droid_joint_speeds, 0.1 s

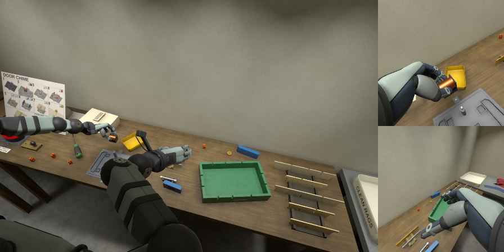R joints 170 39 45 132 77 5 71, 476 -266 405, 68 26 -68, 35 -94 -1, 81, tips 13 -10 103, 18 89 104, 3 90 105, -11 90 102. L joints 119 26 29 86 4 -3 -11, 637 134 150, 1 -48 -88, -100 0 -1, 18, tips 14 -23 104, 20 -54 105, 3 -54 105, -9 -36 47. Torso joints 781. Base. Camera 73 -405 972, 67 15 -72, 26 -96 5

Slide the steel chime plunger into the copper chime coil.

[-0.03, -0.01, -0.01, -0.03, -0.02, 0.02, -0.02, 0.00, 0.000, 0.000, 0.000, 0.000, 0.000, 0.000, 0.000, 0.000, 0.000, 0.000, 0.000, 0.000, -0.03, -0.02, 0.00, -0.05, 0.00, -0.03, 0.00, 0.96, 0.000, 0.000, 0.000, 0.000, 0.000, 0.000, 0.000, 0.000, 0.000, 0.000, 0.000, 0.000, 0.000, -0.075, 0.217, 0.00]
